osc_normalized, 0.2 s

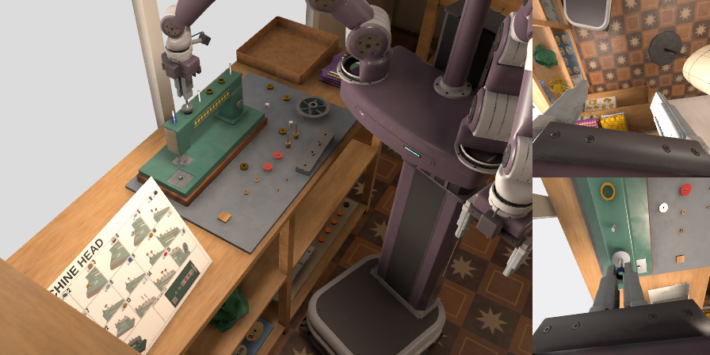R 404 -520 288, 1 -1 -100, -33 94 -1, 12. L 294 359 432, 0 0 -100, 0 100 0, 94. Base. Camera 946 574 1230, -41 -54 -73, -79 61 -1

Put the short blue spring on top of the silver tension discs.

[0.000, 0.002, -0.028, 0.004, 0.005, 0.005, 1.00, 0.000, 0.000, 0.000, 0.000, 0.000, 0.000, -1.00, 0.000, 0.000, 0.000]
